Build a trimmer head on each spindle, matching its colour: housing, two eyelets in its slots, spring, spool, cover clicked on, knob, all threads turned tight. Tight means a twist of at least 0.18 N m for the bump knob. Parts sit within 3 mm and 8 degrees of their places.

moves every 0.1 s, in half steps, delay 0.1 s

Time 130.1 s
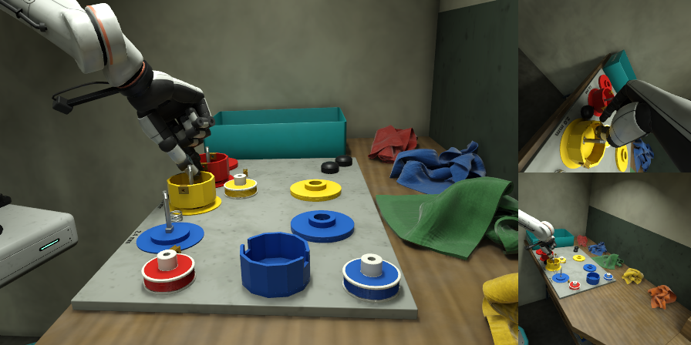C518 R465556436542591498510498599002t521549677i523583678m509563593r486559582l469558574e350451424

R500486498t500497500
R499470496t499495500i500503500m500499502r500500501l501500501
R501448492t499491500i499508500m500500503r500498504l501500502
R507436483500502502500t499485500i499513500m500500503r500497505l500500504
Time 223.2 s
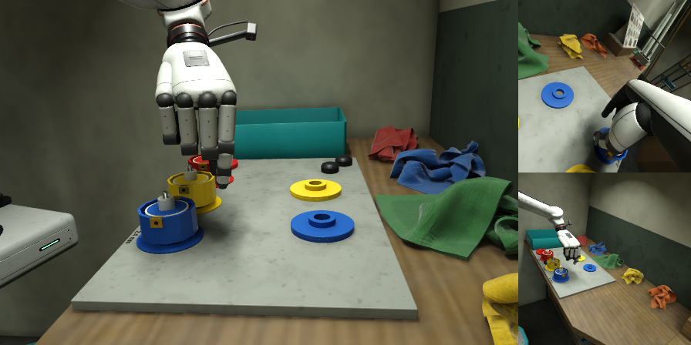C518 R482546398500600499524499403022t521536676i522597678m509562605r486557594l470556585e370454425

hold
hold
Rt500499500i499502500
Rt500488502i499515502
Rt499470503i499529502
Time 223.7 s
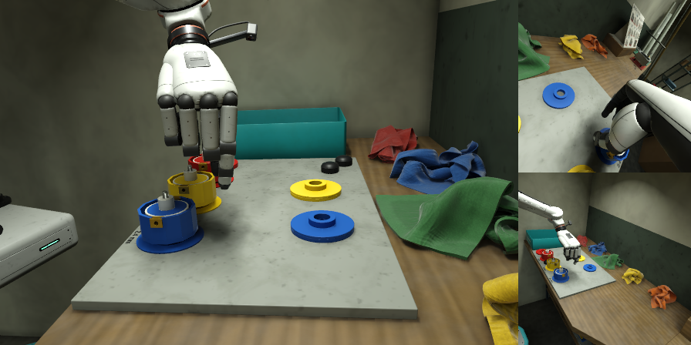C518 R482546398501600499525499403023t521536676i522598679m509562605r486557594l470556585e370454425

Rt500462501i500542499
Rt501465498i501531497
Rt501476496i501521496
Rt500487497
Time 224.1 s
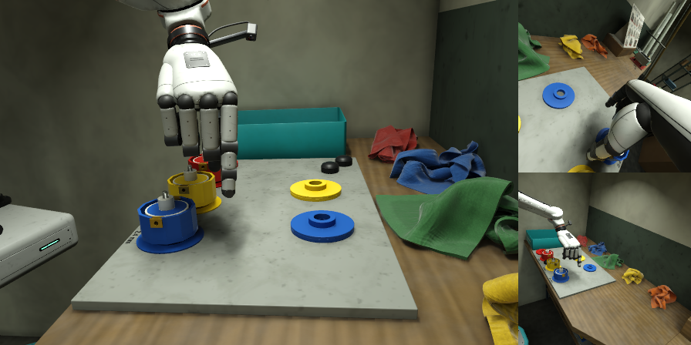C518 R482546398501600499525499403082t521497678i521640679m509562605r486557594l470556585e370454425

hold
hold
hold
hold
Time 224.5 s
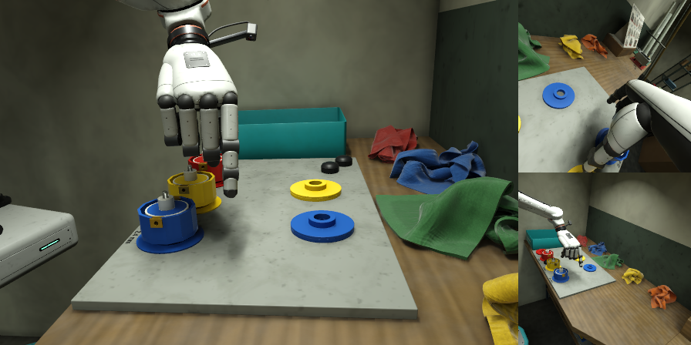C518 R482546398501600499525499403099t521484675i522649676m509562605r486557594l470556585e370454425

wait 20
R500492498t500510501i500487502
R504488497t500515501i500482502
R516488498t500515501i500483501
R526492496t500512500i500487500
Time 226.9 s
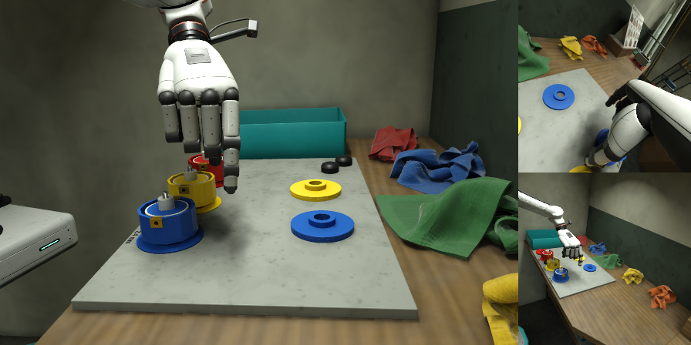C518 R483545398501600499524499403080t522496677i522633678m509562605r486557594l470556585e370454425

R534500495t500513500i500487500
R538506494t500513500i500487500
R538508494t500512500i500487496
R538510494t500510499i500488488
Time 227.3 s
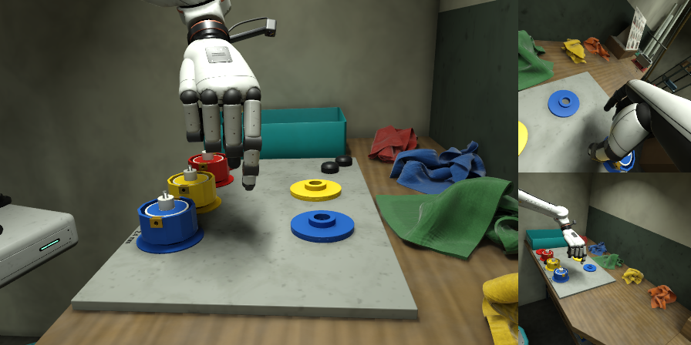C518 R491545397501600499524499403056t522512677i522617678m509562605r486557594l470556585e377456425

R536512495t500509495i501488481
R536514495502500498500t500510488i501494488
R538514494t501510483i501497491
R536514495t500504491i501498496
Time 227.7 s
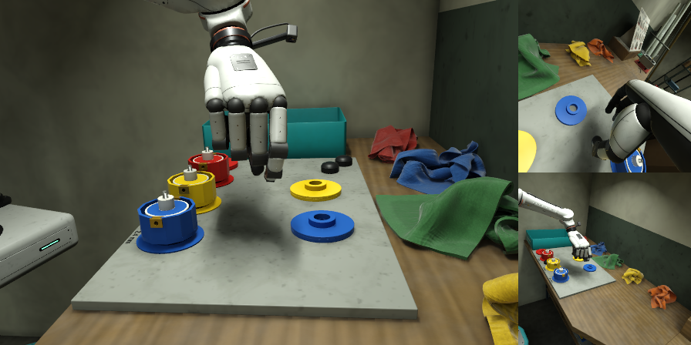C518 R500549396501600500524500403035t522526668i523603660m509562605r486557594l470556585e385459425

R536514495t501505490
R536516495t500502498i500499500r500500499l500500499
R536518495500502500500t500501497i500501500r499500500l500499500
R534518495t499500502i500499499
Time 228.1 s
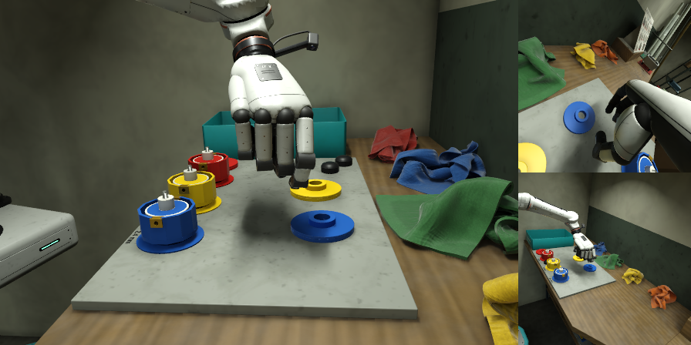C518 R509553395500600500524500403029t523531658i523601657m509562605r486557593l470556584e394464425

R534518495t501501497i500500499r500500501
R532518495t501501497
R530518495l501500500
R524518496
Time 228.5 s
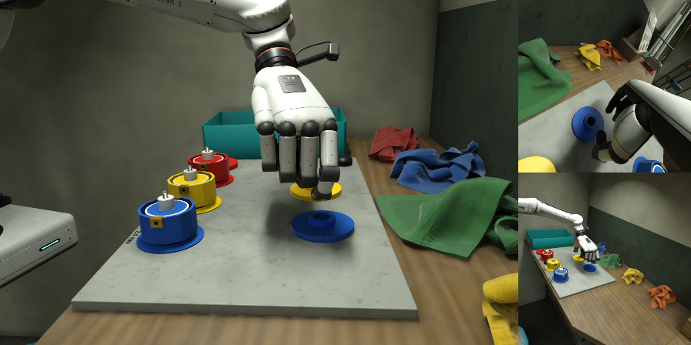C518 R516557394500600500523500403028t523532656i523601656m509562605r486557594l470555585e402469425

R516514496
R510510496
R504504499
hold
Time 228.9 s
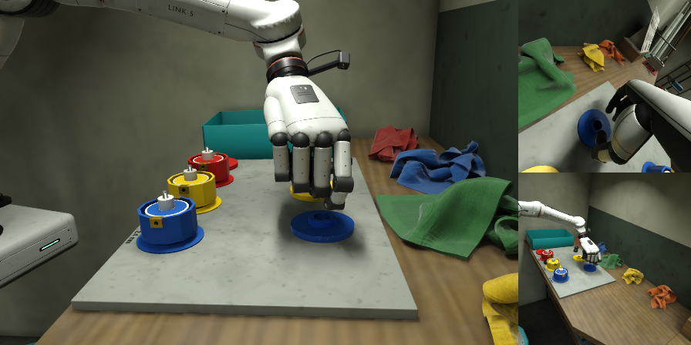C518 R520560393500600500523500403028t523532655i523601656m509562605r486557594l470555585e406473424

hold
R498498498
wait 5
R498504498
R498510498
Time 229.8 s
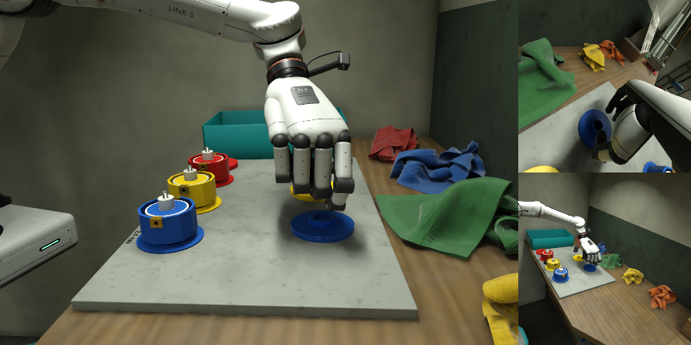C518 R520561393501600500524500403028t523532655i523601656m509562605r486557594l470555585e406473424

R498516498
R496520501
R496524501
R498524498
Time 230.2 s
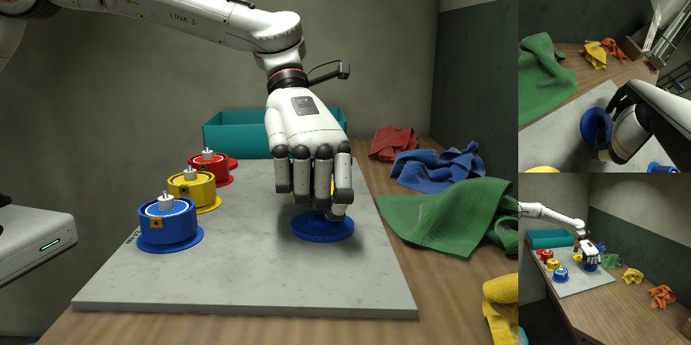C518 R520565393500600500524500403028t523532655i523601656m509562605r486557594l470555585e407474424

R498518498
R498512498t500502499i500498500
R498506500500498500500t500504500i500496501
Ri500496501
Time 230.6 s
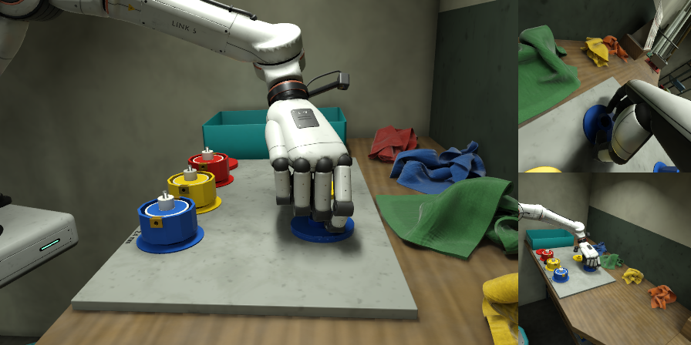C518 R520569393501600500524500403027t523533655i523600656m509562605r486557594l470555585e408475424

Rt501506500i501496501
Rt500500499i500495500
Ri500495500
R498502498t500499500i500499500
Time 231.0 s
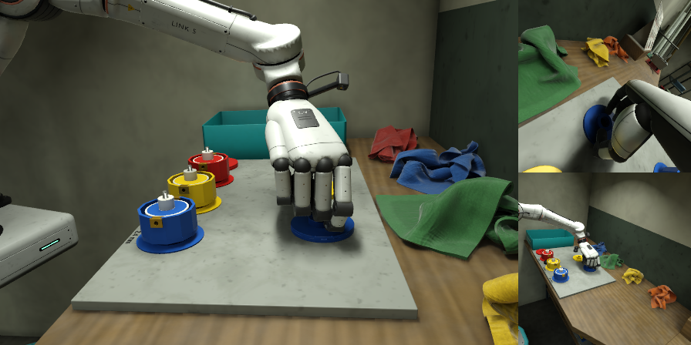C518 R520569393501600500524500403022t523535655i524595657m509562605r486557594l470555585e408475424

Rt500503499i500498499r500500499l500500499
Rt501506499i501497499m500500496r500500496l500501497
Rt501508498i501494498l501500496
Rm500500495r500500496l501501496
R498498500t501507498i501494498m500500495r500500496l501501496
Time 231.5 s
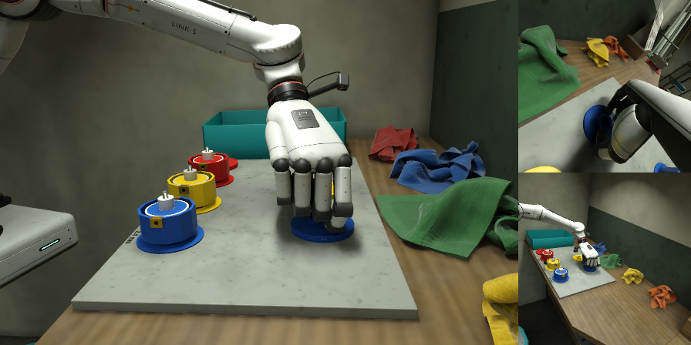C518 R520569393501600500524500403020t523536654i524594656m509562602r486557591l470556582e408475424

R496488499r500500496l501501496
R492474499m500500496r500501496l501501497
R477456497m500500496r500501496l500501497
R461444498
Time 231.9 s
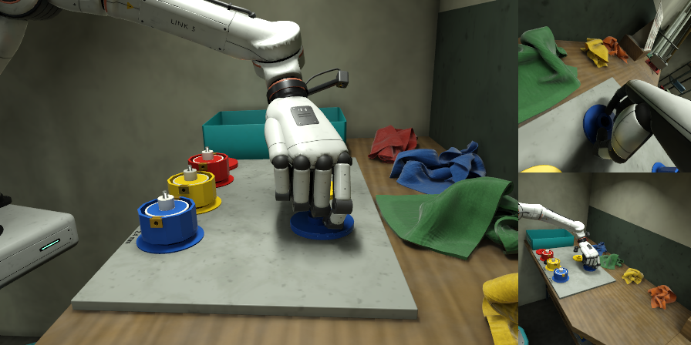C518 R520567393500600500524500403019t524537654i524594656m509562597r486557586l470557578e407474424

R443444497m500500496r499501496l500501497
R427452497500502500500m500501496l500501497
R418460496
R415464497m500502498r500502498l500501498
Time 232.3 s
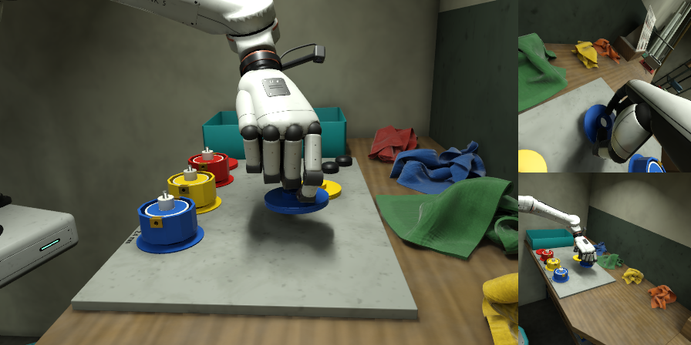C518 R508556393501600500524500403019t524537654i524594656m509562592r486558582l470558574e395464424

R413468497
R413474497
R410478496m500500499r499502499
R408480496
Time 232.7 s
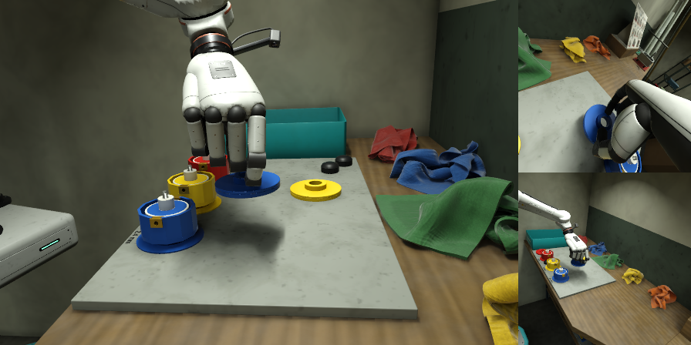C518 R490550392502600500524499403020t524537654i524594656m509564590r486560580l469559572e377456424

R409484498
R411490498
R418500496
R433510496
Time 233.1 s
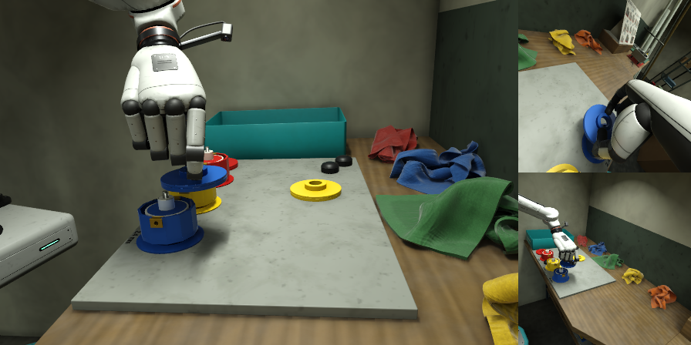C518 R468546392502600500524499403020t524537654i524594656m509564589r485561579l469559572e354451424

R461520498
R488524500
R500520500
R500508500
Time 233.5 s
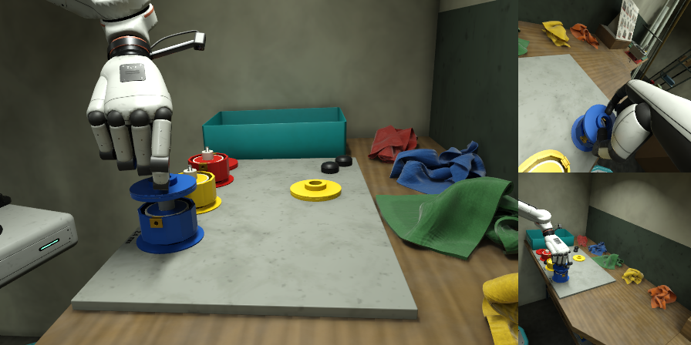C518 R461550392501600500524500403020t524537654i524594656m509564589r485561579l469559572e350451424

hold
hold
R500500498
hold
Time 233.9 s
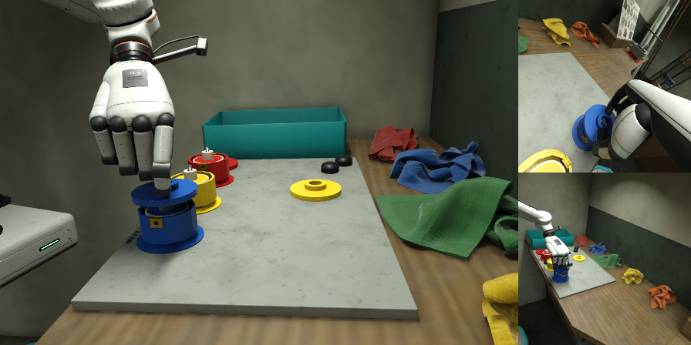C518 R461552392501600500524500403020t524537654i524594656m509564589r485561579l469559572e351451424

hold
hold
R498502500
R498506500
R498510500
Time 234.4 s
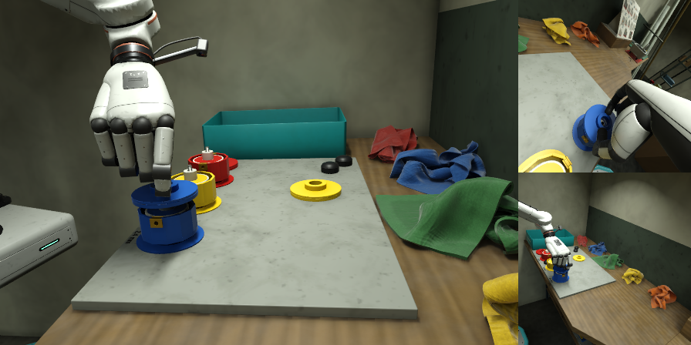C518 R461552392501600500523500403020t524537654i524594656m509564589r485561579l469559572e352451424

R498512498502500500500
R498512498
R498508500
R498504500
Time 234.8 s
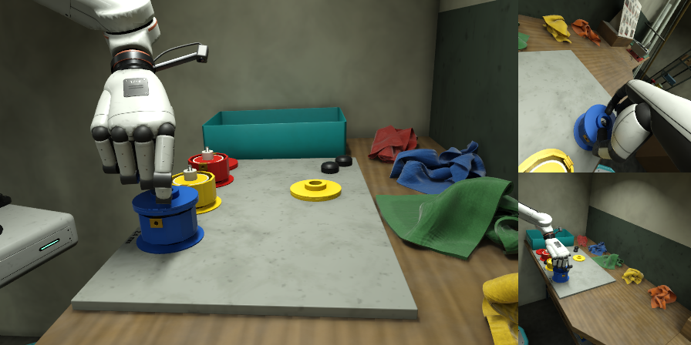C518 R461555392501600501523501403020t524537654i524594656m509564589r485561579l469559572e352451424

hold
R500500498
hold
hold
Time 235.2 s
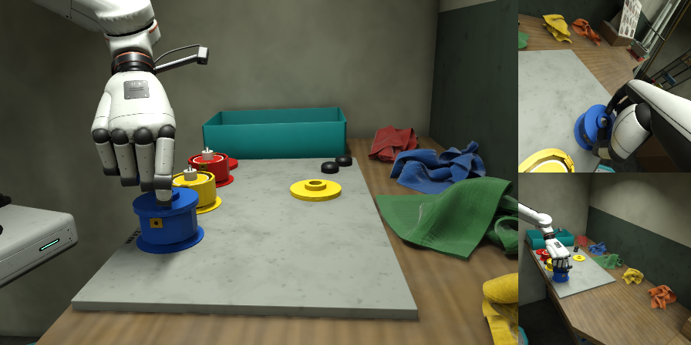C518 R461555392501600501523501403020t524537654i524594656m509564589r485561579l469559572e353451424

hold
R498502500
R498508500
R498510500
R498508500
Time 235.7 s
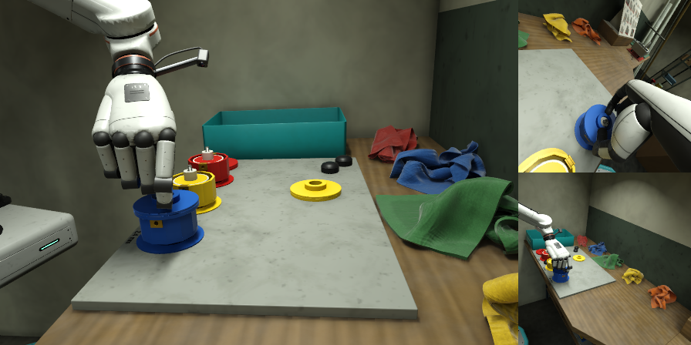C518 R461557392501600501523501403020t524537654i524594656m509564589r485561579l469559572e353451424

R498506498
R498510498
R498518500
R498526500
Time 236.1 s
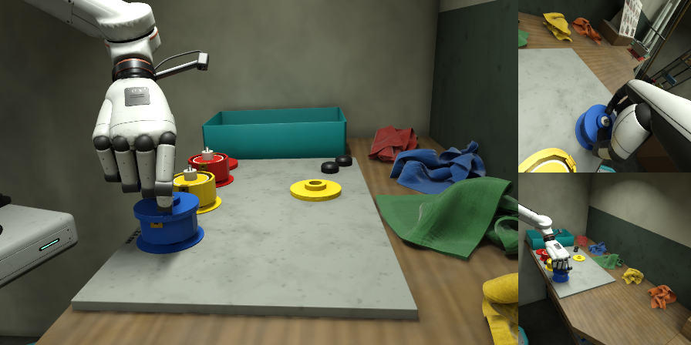C518 R461558392501600500523500403020t524537654i525594655m509564589r485561579l469559572e354451424

R498530500
R498532500
R498534500
hold
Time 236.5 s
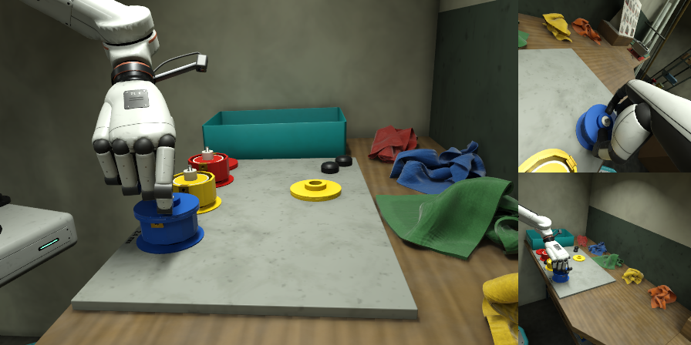C518 R461559392503600501523500403021t523536652i525594653m509564589r485561579l469559572e354451424

hold
R498522500
R498512500
R498504500
R498496500
R498494500
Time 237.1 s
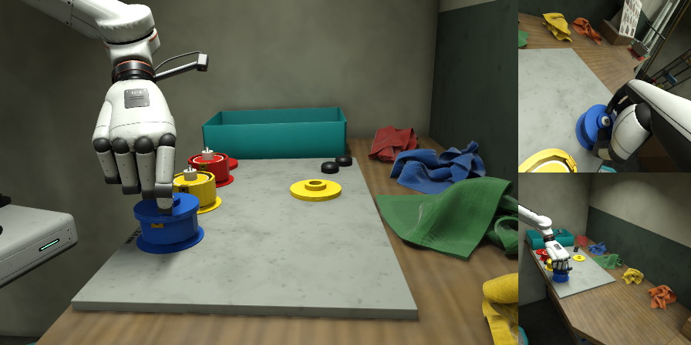C518 R461558392502600501523500403021t524537653i525594654m509564589r485561579l469559572e354451424

R498492500
R498490500
R498490500
R500492498
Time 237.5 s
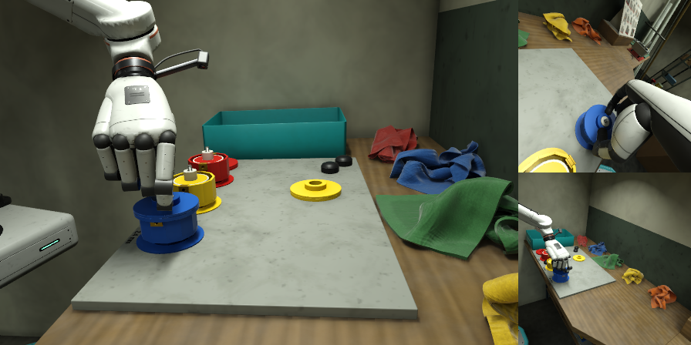C518 R461557392501600501523500403020t524537654i524594656m509564589r485561579l469559572e353451424

hold
hold
R498498500
hold
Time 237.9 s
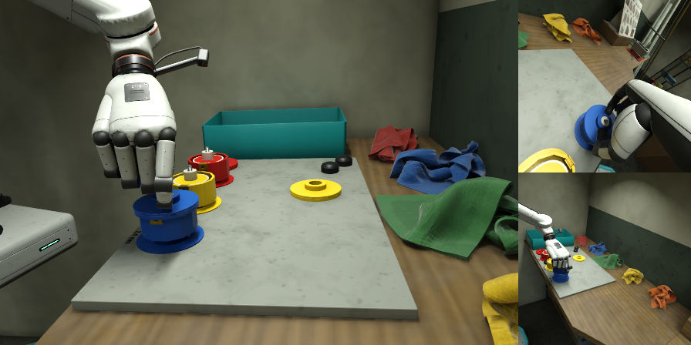C518 R461556392501600501523501403020t524537654i524594656m509564589r485561579l469559572e353451424

hold
R498500498
R498502498
R498504500
R500504500t500504499i501495498
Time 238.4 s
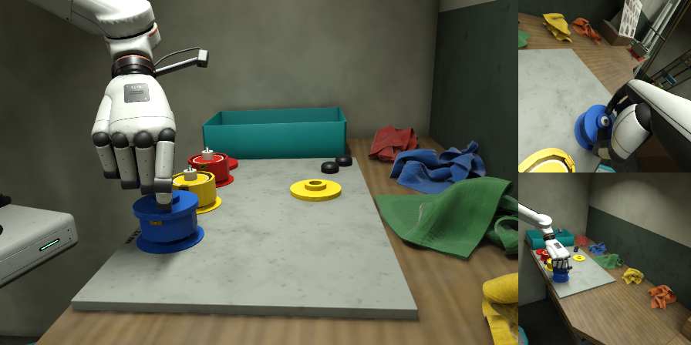C518 R461557392501600501523501403020t524537654i524594656m509564589r485561579l469559572e353451424

R500502500500498500500t500501500i500498500
Rt500499500i500501500
Rt500499500
Rt500498500i500502500
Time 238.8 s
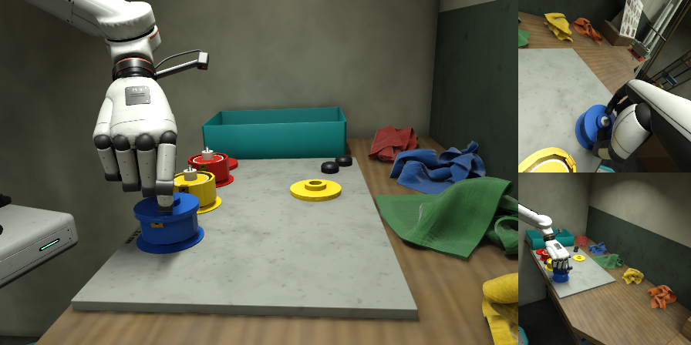C518 R461557392501600501524500403022t524536655i524595656m509564589r485561579l469559572e354451424

Rt500498500i500502500
Rt499496500i499505500m500499503r500499502l500499502
Rm500499508r500500505
Rt500498500m500499508r500499506l501497507
Rm500500509r501495506l501499504
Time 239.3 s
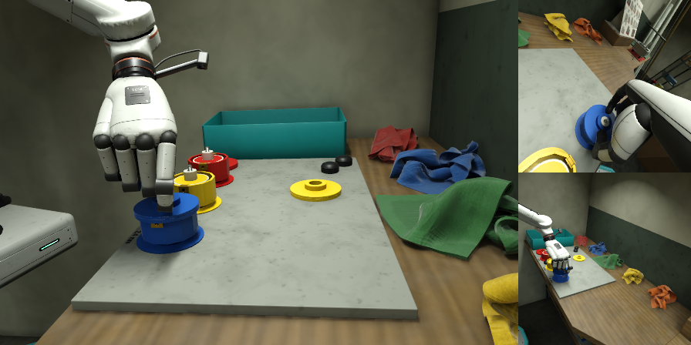C518 R461557392501600501524501403028t523532654i523601656m509563594r486561583l468558574e354451424

R498498498500498500500m500500508r500496506l501498508
Rm500499507r500500505
Rr500501505l501499505
Rr500500503
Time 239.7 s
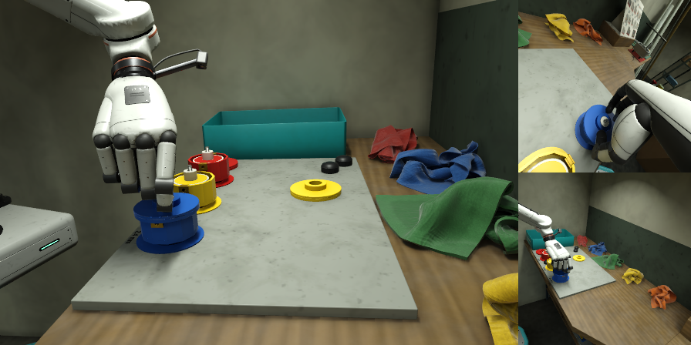C518 R461557392501600501525500403028t524532654i523601656m509562603r486557590l469556582e353451424

Rm500500501r500500502l501500502
Rr500500502
R498496500r500500501
R498484500
R502472502
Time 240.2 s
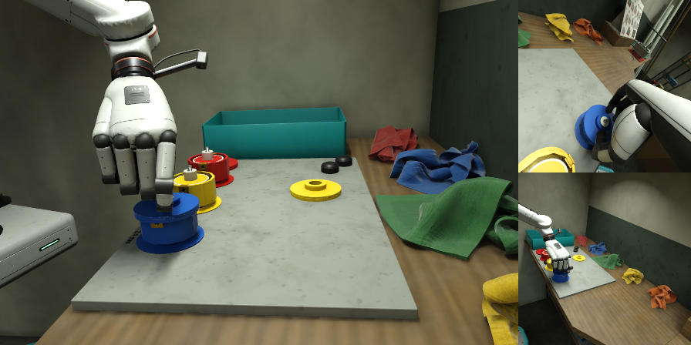C518 R461557392500600501525500403028t524532654i523601656m509562605r486557594l470556585e353451424

R520462511
R540462526
R563474543
R579488555
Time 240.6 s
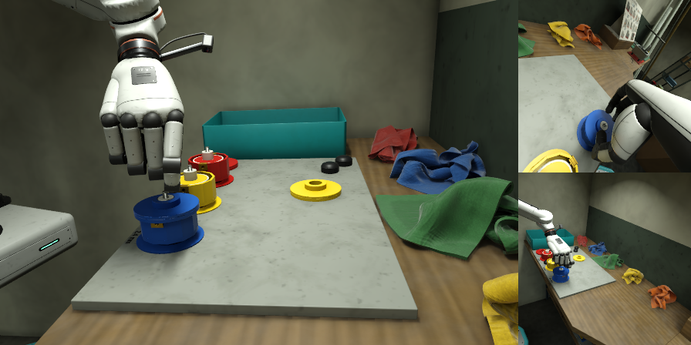C518 R465550395501600501525500403028t523532654i523601656m509562605r486557594l470556585e354451424

R586500558
R588504559
R586510558
R583512556500500498500
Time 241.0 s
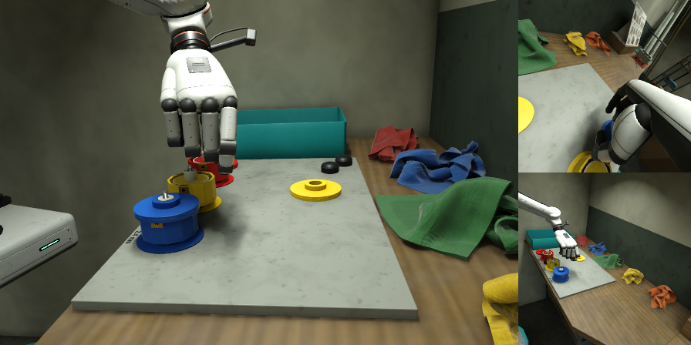C518 R484549407500600500525500403028t523532654i523601656m509562605r486557594l470556585e373454427

R582514556
R586516558502500498500
R585520556
R581524554502500498500
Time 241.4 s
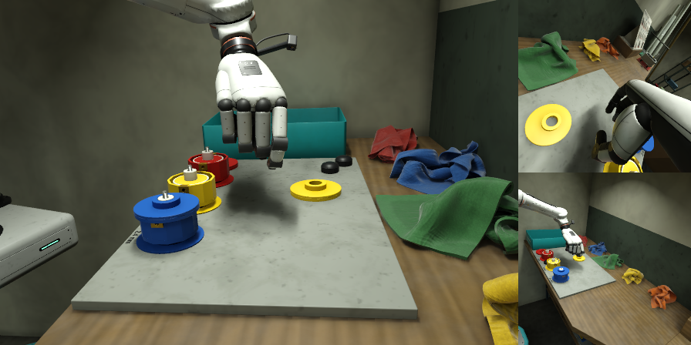C518 R503552420500600500524500403028t523532654i523601656m509562605r486557594l470556585e391463433

R570524546
R559522540
R543518528
R527516516
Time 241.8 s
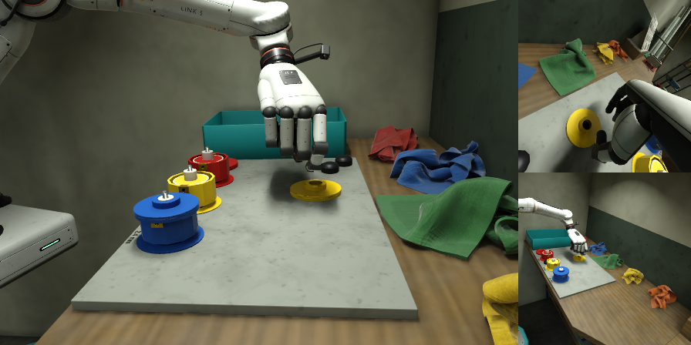C518 R519558430499600500524500403028t523532654i523601656m509562605r486557594l470556585e407475439

R511510506
R502504502
R498498500500500498500
hold
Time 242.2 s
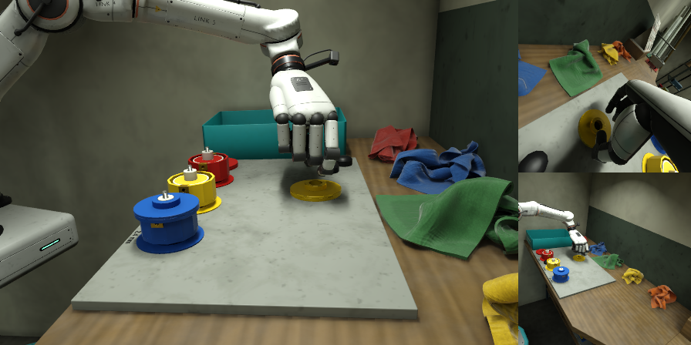C518 R523561433500600500524500403028t523532654i523601656m509562605r486557594l470556585e411479440

hold
R498498498
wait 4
R498502498
R498508498
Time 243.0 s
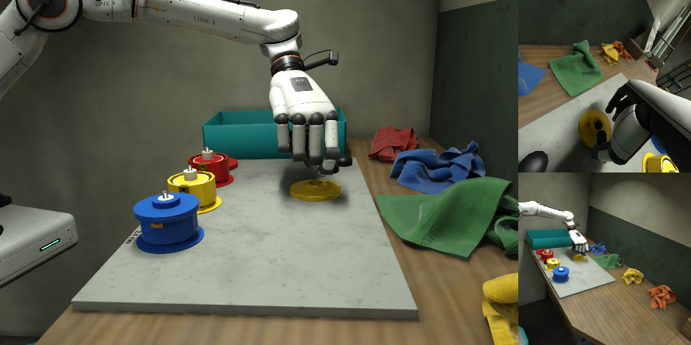C518 R523561433500600500524500403028t523532654i523601656m509562605r486557594l470556585e411479440

R498518498
R498522498
R498524498
R498522498
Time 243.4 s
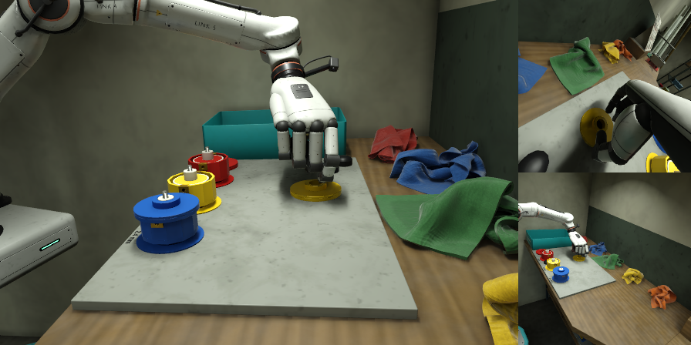C518 R523564433500600500524500403028t523532654i523601656m509562605r486557594l470556585e411480440

R498518498
R498512498t500505500i500497500
R496506499t501508500i501495500
hold
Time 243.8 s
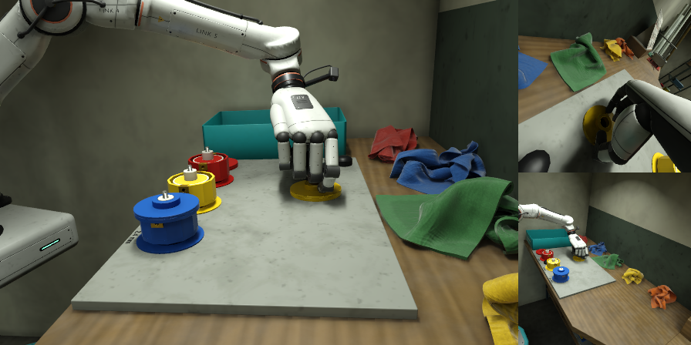C518 R523569433500600500524500403025t524534655i523600656m509562605r486557594l470556585e412481440

R498502500t499500500i501495500
Rt500499500i499500500
Rt500501499i500498499m500500499r500500499l500500499
Rt501505499i501496499m500500496r500500496l500500496
Rt501507498i501495498m500499495l501500496
